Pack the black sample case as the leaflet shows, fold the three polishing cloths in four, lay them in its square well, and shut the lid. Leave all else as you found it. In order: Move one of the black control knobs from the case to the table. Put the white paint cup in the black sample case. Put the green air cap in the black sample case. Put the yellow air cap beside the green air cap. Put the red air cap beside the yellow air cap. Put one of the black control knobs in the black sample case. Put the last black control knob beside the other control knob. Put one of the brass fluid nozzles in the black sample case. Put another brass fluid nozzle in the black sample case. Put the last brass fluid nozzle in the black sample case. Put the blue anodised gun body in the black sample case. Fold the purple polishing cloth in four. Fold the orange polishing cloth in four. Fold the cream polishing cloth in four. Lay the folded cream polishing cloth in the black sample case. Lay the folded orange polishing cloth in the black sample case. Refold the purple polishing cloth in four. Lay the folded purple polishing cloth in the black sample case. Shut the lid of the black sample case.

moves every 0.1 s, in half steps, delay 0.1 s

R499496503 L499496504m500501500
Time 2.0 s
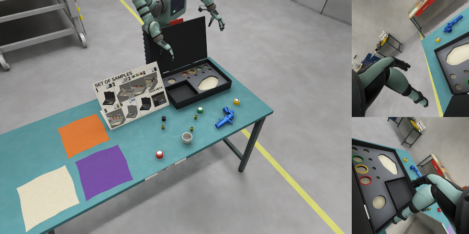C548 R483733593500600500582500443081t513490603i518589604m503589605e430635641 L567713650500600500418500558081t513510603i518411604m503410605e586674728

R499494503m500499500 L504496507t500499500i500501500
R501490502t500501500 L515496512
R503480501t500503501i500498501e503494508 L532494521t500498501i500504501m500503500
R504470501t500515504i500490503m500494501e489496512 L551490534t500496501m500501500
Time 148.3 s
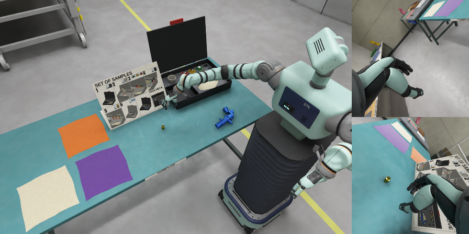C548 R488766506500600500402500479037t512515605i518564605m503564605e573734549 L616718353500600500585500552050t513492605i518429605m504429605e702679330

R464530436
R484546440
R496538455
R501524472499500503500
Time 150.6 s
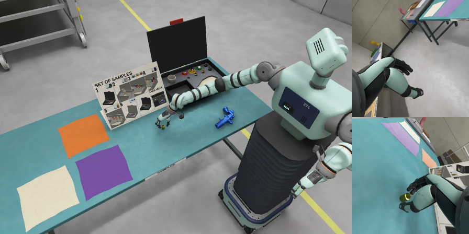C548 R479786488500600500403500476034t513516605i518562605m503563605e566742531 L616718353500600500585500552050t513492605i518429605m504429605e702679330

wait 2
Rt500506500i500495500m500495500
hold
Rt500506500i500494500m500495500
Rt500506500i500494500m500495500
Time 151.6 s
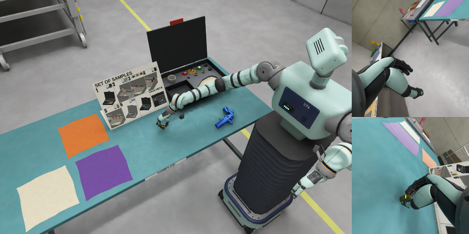C548 R479786488500600500403500476015t513525605i518553606m503554605e566742531 L616718353500600500585500552050t513492605i518429605m504429605e702679330

Rt500504499i500497499m500499500
Rt501510497i500494498m500499499
Rt501514495i499492497m500498498
Rt501511496
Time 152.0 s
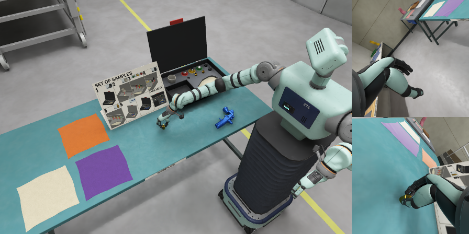C548 R479786488500600500403500476012t513527605i518551606m503552606e566742531 L616718353500600500585500552050t513492605i518429605m504429605e702679330

Rm501496498
R503490501i500493498
R508478504
R515456508
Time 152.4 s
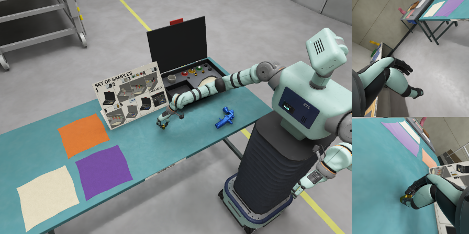C548 R479786488500600500403500476011t513528604i518550605m504552605e566742531 L616718353500600500585500552050t513492605i518429605m504429605e702679330

R523428513
R529424524t501511497i499492498
R534436539502502499500t501512496i499492497
R542456556501504497500t501513496i499491497m500495498
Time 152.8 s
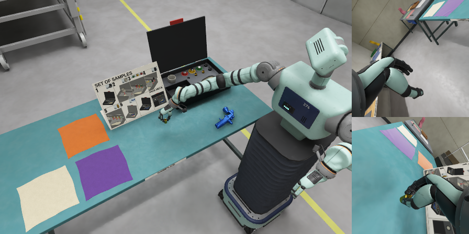C548 R484773491499600500403499476011t513528604i518550606m504552605e568739538 L616718353500600500585500552050t513492605i518429605m504429605e702679330

R547474571499506498500
R547484579500508500500i499492497
R548488581502508499500
R550488580501510497500
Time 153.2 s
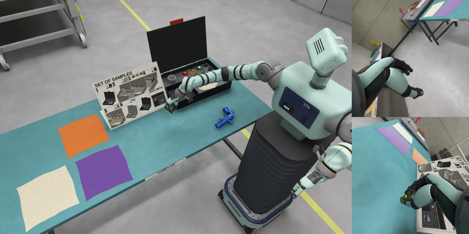C548 R493767505499600500402499481010t513528604i518550606m504552605e576735552 L616718353500600500585500552050t513492605i518429605m504429605e702679330

R550486580499510498500
R548488581500508500500e563486544
R550488580502508499500e563488538
R546488582501508497500e562486534
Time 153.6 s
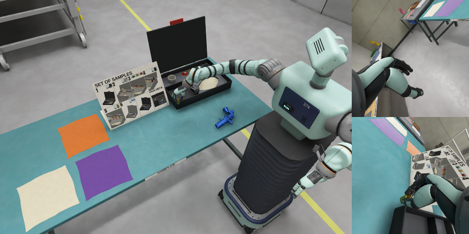C548 R503765523499600500401499487010t513528604i518550605m503552605e590731564 L616718353500600500585500552050t513492605i518429605m504429605e702679330

R540490584501508497500
R533492588502510499500
R526496590502510499500
R519498590500508500500
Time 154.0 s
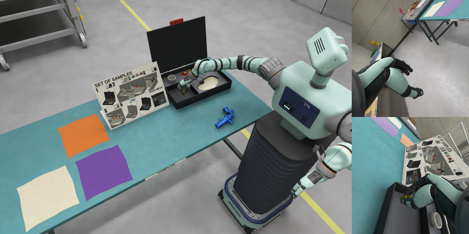C548 R512763542500600500400500494010t513528604i518550605m503552605e603728570 L616718353500600500585500552050t513492605i518429605m504429605e702679330

R518498593500508500500
R518498591502508499500
R518496591502510499500
R519496590502510499500
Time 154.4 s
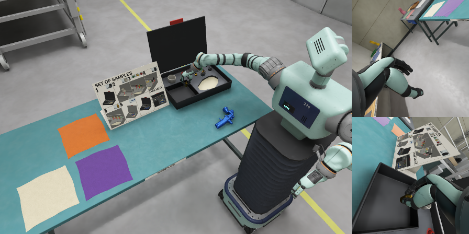C548 R516763562500600500400500500010t513528604i518549605m503552605e611726573 L616718353500600500585500552050t513492605i518429605m504429605e702679330

R517496589503508501500
R517500589501508502500e509502501
R516504587500508500500e504504499
R514520580502508499500
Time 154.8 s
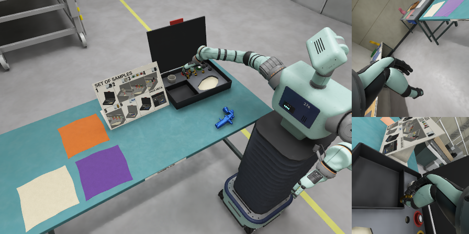C548 R519764583500600500400500507010t513528604i518549605m503552605e615725574 L616718353500600500585500552050t513492605i518429605m504429605e702679330

R510542568
R506548551
R502536531
R501518516
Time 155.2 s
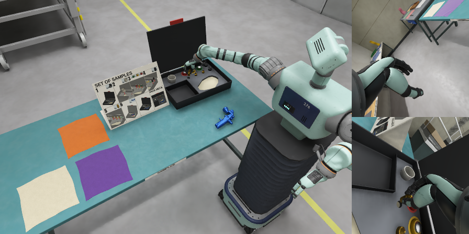C548 R521770597500600500400500510010t513528604i518549605m503552605e613728573 L616718353500600500585500552050t513492605i518429605m504429605e702679330

hold
Rt500509498i500495499m500496499
hold
Ri500495498
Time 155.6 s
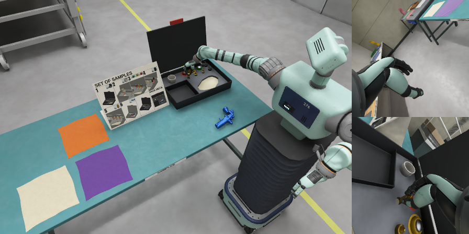C548 R521774601500600500400500510010t513528605i518549605m503552605e612729572 L616718353500600500585500552050t513492605i518429605m504429605e702679330

R502498499
hold
R501500497501500502500
R501502497
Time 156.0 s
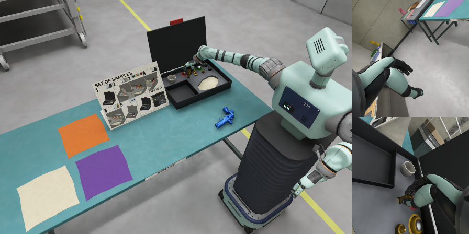C548 R521775601500600500400500510010t513528605i518549605m503552606e612729572 L616718353500600500585500552050t513492605i518429605m504429605e702679330

R501504497499500503500
R501506497499500503500
R501504497499500504500
R501504497
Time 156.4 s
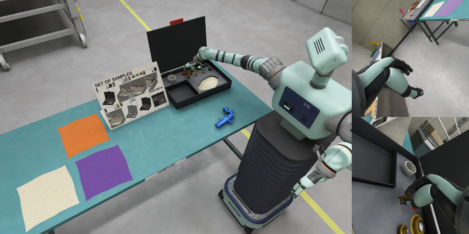C548 R521776600499600500401499510010t513528605i518549605m503552606e612730571 L616718353500600500585500552050t513492605i518429605m504429605e702679330

R502506499
R502508499
R501508497
R501508497
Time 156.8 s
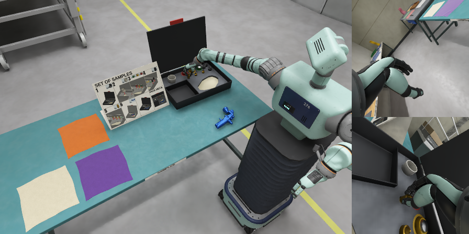C548 R521779600497600500401497510010t513528605i518549605m503552606e612732571 L616718353500600500585500552050t513492605i518429605m504429605e702679330

R502508499
R502506499
R500504500
hold
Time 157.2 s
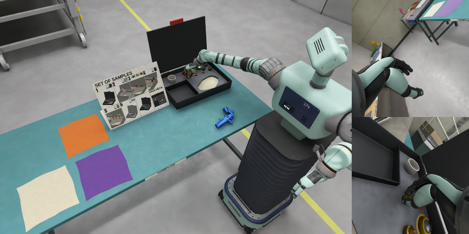C548 R521781600497600500401497510010t513528605i518549605m503552606e612733570 L616718353500600500585500552050t513492605i518429605m504429605e702679330

hold
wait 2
Rt502509497m501495497
R501494497
hold
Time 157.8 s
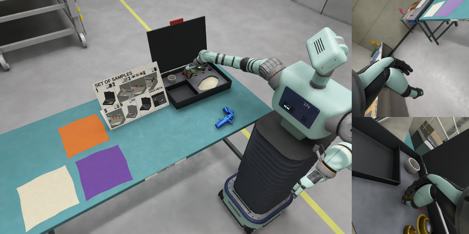C548 R521782600497600500401497510010t513528605i518549605m503552605e612733570 L616718353500600500585500552050t513492605i518429605m504429605e702679330

hold
Rt500507498i499497499m500497499
Rt500503500i500499500m500499500
Rt500499500i500501500m500501500
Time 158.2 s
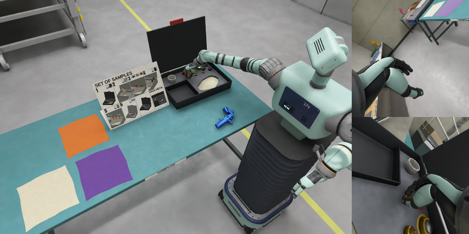C548 R521781600497600500401497510010t514528605i518549605m504552605e612733570 L616718353500600500585500552050t513492605i518429605m504429605e702679330

Rt500499500i500501500m500501500
Rt500498500i500502500m500502500
Rt500498500i500502500m500502500
Rt500495500i500506500m500505500
